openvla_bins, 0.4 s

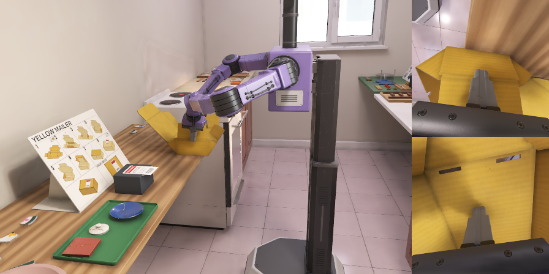R -39 30 1860, 4 95 30, 97 3 -23, 0. L -58 4 1679, -4 72 69, -98 -15 10, 0. Base. Camera 1439, -5 -95 -30

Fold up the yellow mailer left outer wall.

128 128 128 128 128 128 0 115 135 89 130 127 128 0 128 128 128
